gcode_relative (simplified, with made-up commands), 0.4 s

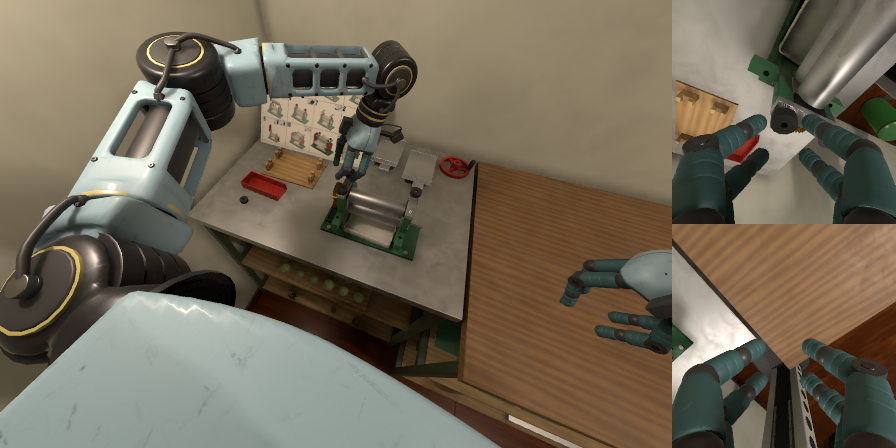R 371 -266 214, 0 0 -100, -51 -86 0, 32, tips 19 -24 131, 19 24 131, -19 24 131, -19 -25 131. L 490 212 183, -19 27 -95, -82 -57 0, 31, tips 19 24 132, 19 -23 131, -19 -23 131, -19 23 131. Base. Head 29 56. Camera 117 33 561, 49 27 -83, 48 -88 0

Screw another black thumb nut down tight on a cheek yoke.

T1 G91 G1 X0.0 Y-0.3 Z-0.1 A0.0 B0.0 C0.0 S32.0
T2 G91 G1 X-3.1 Y-12.1 Z0.8 A-0.1 B-0.1 C49.7 S31.1
